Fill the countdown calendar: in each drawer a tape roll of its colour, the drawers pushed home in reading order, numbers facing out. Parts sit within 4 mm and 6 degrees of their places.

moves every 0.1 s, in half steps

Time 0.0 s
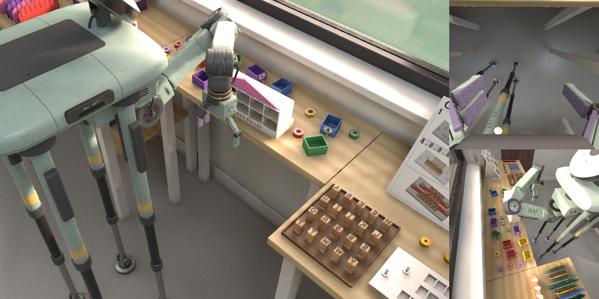C545 R500717479500600500572500430120e499681565

hold
R500494500
R500480500e500482500
R500468500e500466500
R500466500e500462500
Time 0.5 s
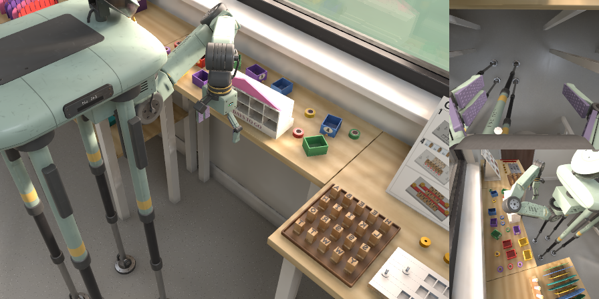C545 R500713479500600500572500430120e499677565

R500474500e500472500
R500486500e500484500
hold
hold
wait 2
B499498500
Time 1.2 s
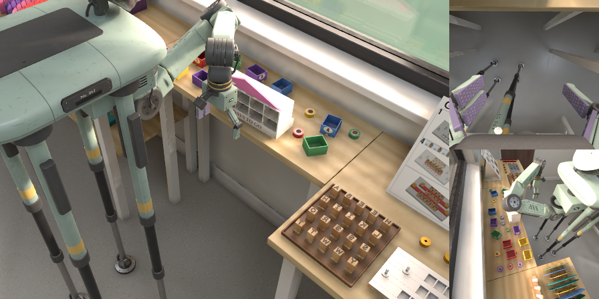C545 R500710479500600500571500430120e499673565

B494491500
B488483500
B483475500
B479468499
B478465499
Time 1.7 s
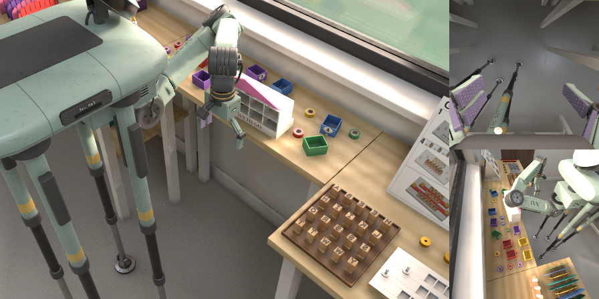C545 R503710466500600500571500430120e501673553

B478466500
B479468500
B482474500
B487481500
B493489500
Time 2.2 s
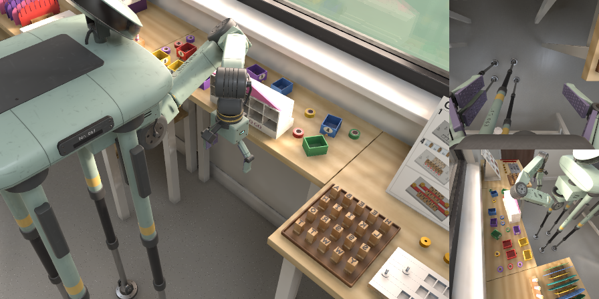C545 R507710448500600500571500430120e506673534

hold
hold
hold
hold
hold
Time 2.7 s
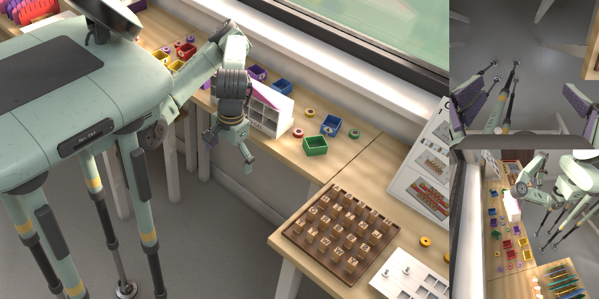C545 R507710447500600500571500430120e506673533

hold
R512502507500492500460
R526506515500482500460
R547510530500466500460
R569512544500452500460
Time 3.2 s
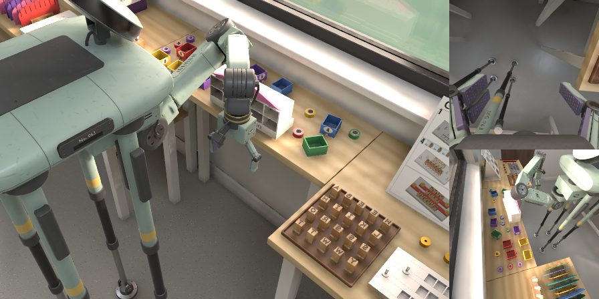C545 R513711450500600500581500441109e503674536

R588516559500438500460
R594520568500430500460
R596522579501426498461
R590520583501426498500
R587520588501426498500
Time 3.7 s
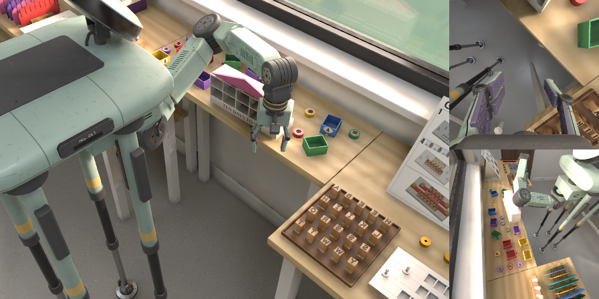C545 R538716469499600500600501502063e493675545

R582520591501426498500
R578520596501424498500
R571520598502428497500
R562518594502434497500
R548514579500444497500
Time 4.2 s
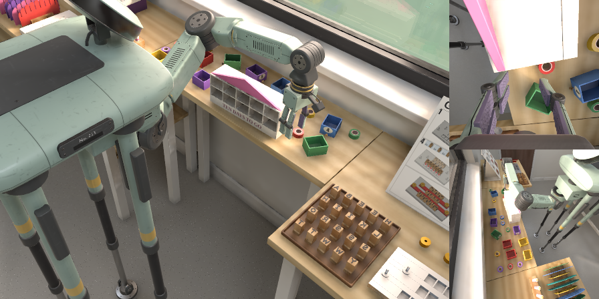C545 R558722495499600500577501564052e487675548

R534510558501460498500
R521506536501476498500
R509502514501488498500
hold
R500500500
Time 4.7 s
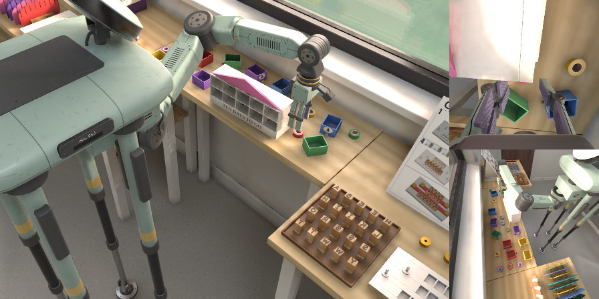C545 R563723504500600500561500580052e486675549

hold
R501502498500500500494
R501510498
R500522497
R500534497
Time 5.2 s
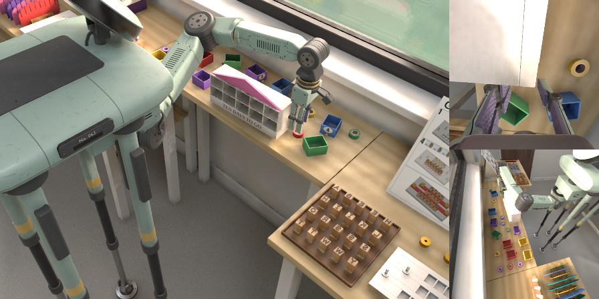C545 R563727504500600500561500580046e486676549

R500540497
R500532500
R500520500500502500486
hold
R500502500500500500500
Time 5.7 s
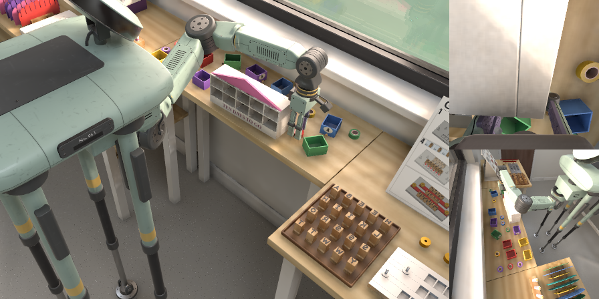C545 R563733503500600500561500579037e486679550

R500500500
R500498500
R500486500
R500468500
R500440500
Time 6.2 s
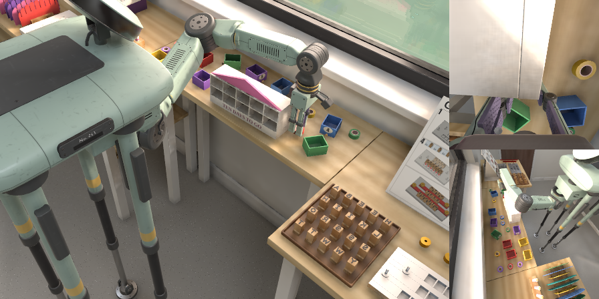C545 R563729504500600500561500579034e486678550

R500414500
R499392502500502500500
R497384508500504500500
R485404526500514500500
R472426547500528500500
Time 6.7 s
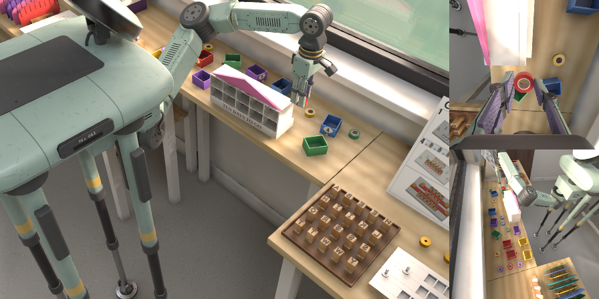C545 R561700507500600500567500574034e484667546

R458458576500544500500
R445482596500558500500
R435496606502566501500
R432502607502568501500e419520534
R431508606502568501500e408500523
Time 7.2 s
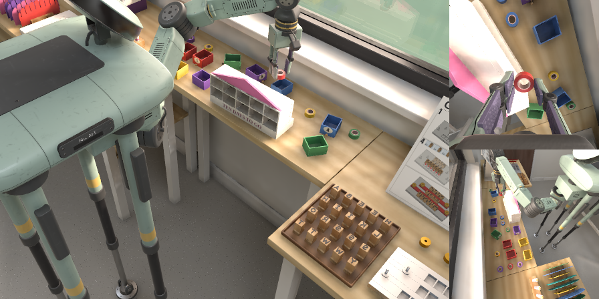C545 R545697534501600500597499525034e467672555

R425512606502568501500e406504519
R423516602500568500500e408508513
R423520600499570502500e411506506
R421524598502570501500e415510504
R420528593502566501500e417506498
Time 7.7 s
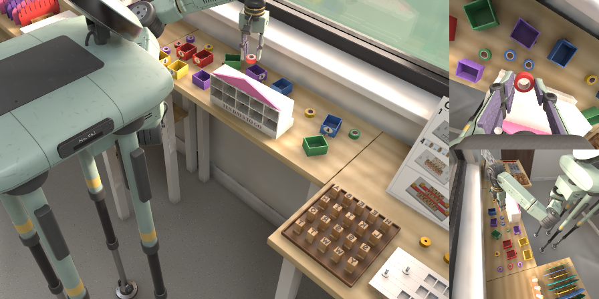C545 R523702562501600500592499461034e442674558

R416532595502560501500e418506493
R416532592502548501500e424506488
R413532590500534500500e430516490
R411530588500520500500
R413530582502510501500
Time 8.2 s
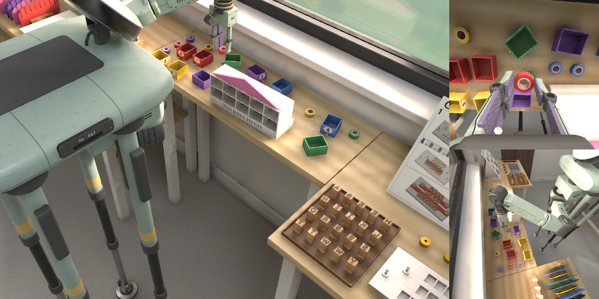C545 R499711587500600499574499433034e421678556

R412534581e446512485
R426536565e454496481
R440536550e465504486
R464530531
R484522515
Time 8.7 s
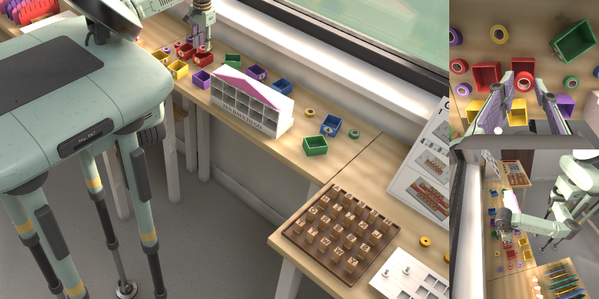C545 R483720601500600500574500432034e410681553

hold
R500502500
hold
hold
R503504500
R503508500
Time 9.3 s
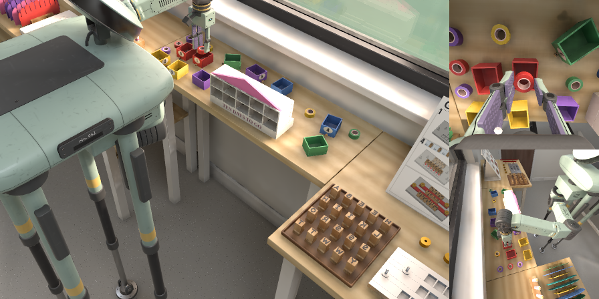C545 R483721602500600500574500432034e410682553

R503514500500502500500
R503518500
R502518501
R502512501
R500506500
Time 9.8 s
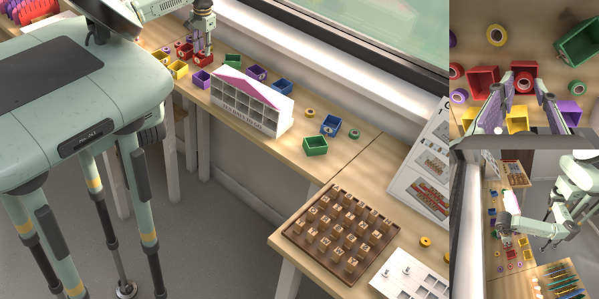C545 R484725602500600500573500432034e410684554

R500502500500500500524
hold
hold
hold
hold
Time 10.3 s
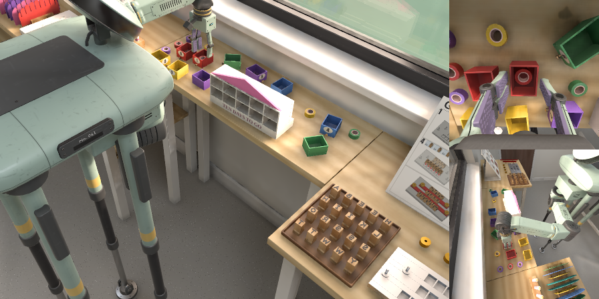C545 R484725602500600500573500432058e410684554

hold
R498502499501500498504
R495502496502500497500
R493502492504500495500
R488504489508500493500
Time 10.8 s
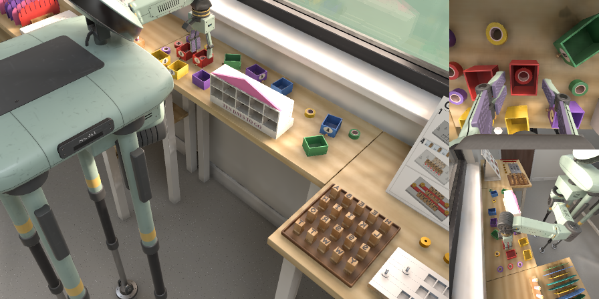C545 R483726601502600502573500432062e407685553

R486510485512500491500
R486516485510500490500
R490522490506500492500
R495520494504500495500
R497514498502500497500
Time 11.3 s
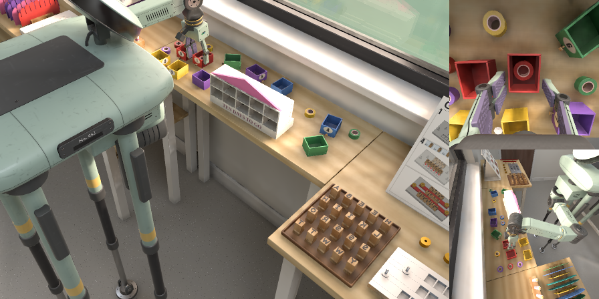C545 R480730598509599510573500432062e397689548

R498506499
hold
hold
R500500500500500500485
hold
hold
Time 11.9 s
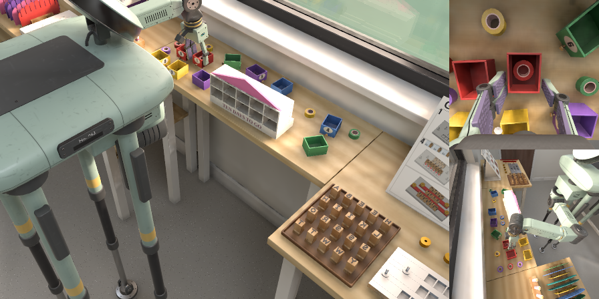C545 R480731598510599510573500432058e397690548

hold
hold
hold
R500498500
R500490500
R498476499
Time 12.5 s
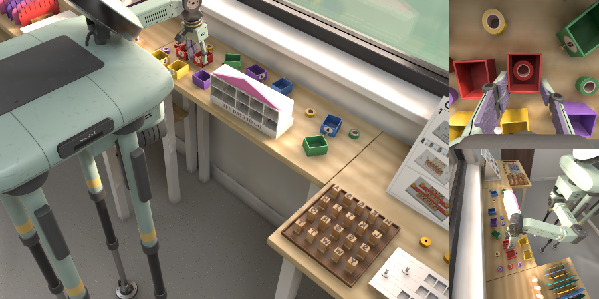C545 R480731598510599510573500432049e397689548

R494460491
R489448482
R477452460500498500500
R468462439500496500500
R463476420500496500500
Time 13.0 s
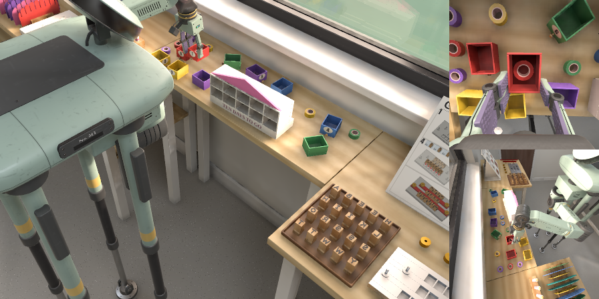C545 R475718589510599511574500433049e392684543

R462488407500494500500
R468492399500494500500
R480492397500494500500e457490450
R492492394498494499500e468484456
R502492391498494499500
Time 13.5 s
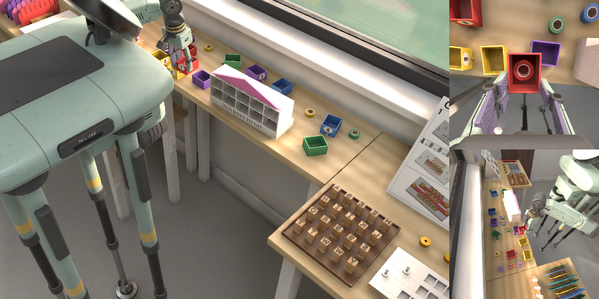C545 R468715562510599513578501437049e379682529

R514492395498494499500
R524492398498494499500
R534492398498494499500e514460495
R543492402501496498500e526448499
R550494417502496497500e537456518
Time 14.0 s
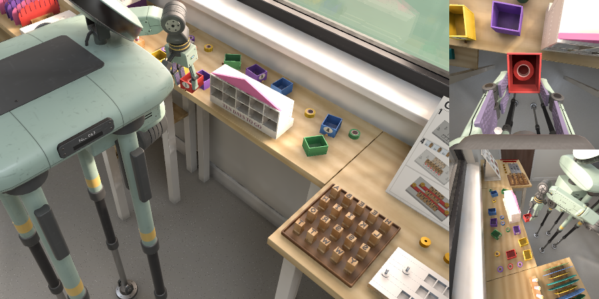C545 R475713534510598515581501442049e381672526

R551496436504496495500e547476540
R546500462506498492500e541490538
R538502483509498492500e532498531
R523500500509500492500e519512524
R514502505508500493500e509520522
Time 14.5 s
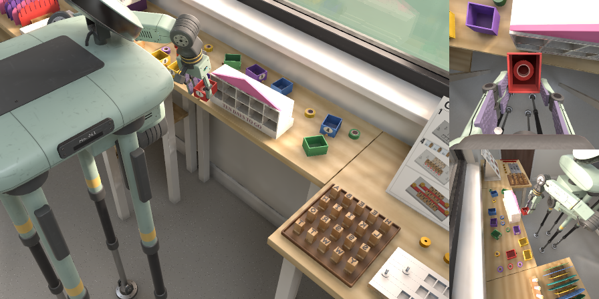C545 R485713525515596523583501444049e390669534

R506502505
hold
hold
hold
R503500502
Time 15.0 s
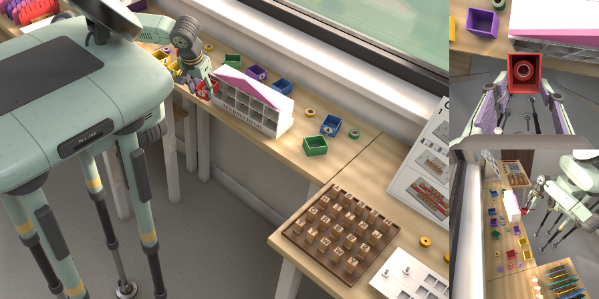C545 R486713525516596524583500444049e391670535

R509502504500502500500
R511504506
R511506506
R511506506
R512506507
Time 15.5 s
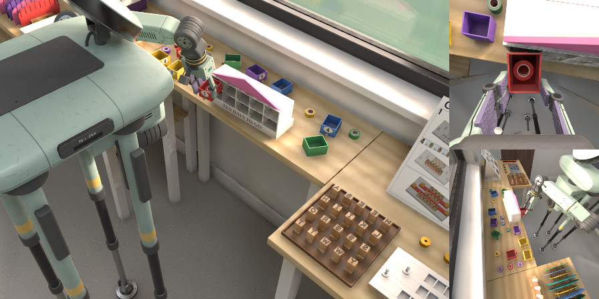C545 R489714527516596524582500443049e393669537

R510500513495506504500
R507494520491512506500
R511492526488516506500
R512490527488514509500
R511492518492510507500
